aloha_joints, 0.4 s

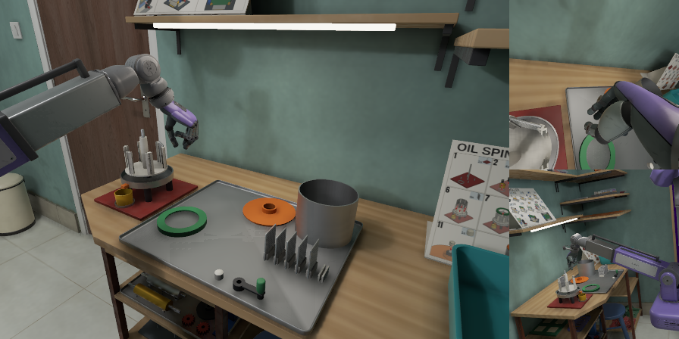R joints 5 110 179 -8 -81 33, 759 -68 199, -3 20 -98, 80 -58 -14, 12, tips 14 34 122, 21 60 122, 4 60 123, -9 31 78, -18 32 70. Torso joints 483. Base. Camera 193 -738 484, 75 53 -39, 59 -81 3
[0.092, 1.923, 0.179, -0.145, -1.422, 0.577, 0.13, 0.014, 0.034, 0.122, 0.021, 0.060, 0.122, 0.004, 0.060, 0.123, -0.009, 0.031, 0.078, -0.018, 0.032, 0.070, 0.483, 0.000, 0.000, 0.000]

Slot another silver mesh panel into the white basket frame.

[0.239, 1.900, 0.182, -0.171, -1.413, 0.623, 0.13, 0.014, 0.034, 0.122, 0.021, 0.061, 0.122, 0.004, 0.061, 0.123, -0.009, 0.031, 0.079, -0.018, 0.032, 0.071, 0.483, 0.000, 0.000, 0.000]
